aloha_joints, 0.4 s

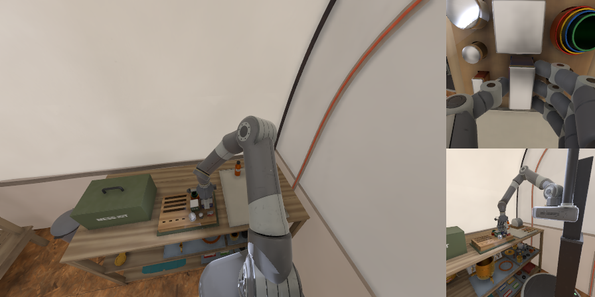R joints 17 50 34 113 -60 40 47, 534 97 97, -2 0 -100, 99 -12 -2, 30, tips 0 -27 175, 30 26 178, 0 26 178, -30 26 178. Torso joints 840. Base. Camera 22 134 959, 74 -21 -64, -27 -96 0
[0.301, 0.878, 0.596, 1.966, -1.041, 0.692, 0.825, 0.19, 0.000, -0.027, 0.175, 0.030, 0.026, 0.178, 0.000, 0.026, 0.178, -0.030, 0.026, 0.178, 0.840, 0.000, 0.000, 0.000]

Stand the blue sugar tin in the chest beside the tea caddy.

[0.302, 0.878, 0.596, 1.964, -1.040, 0.693, 0.824, 0.20, 0.000, -0.028, 0.175, 0.030, 0.027, 0.178, 0.000, 0.027, 0.178, -0.030, 0.027, 0.178, 0.840, 0.000, 0.000, 0.001]
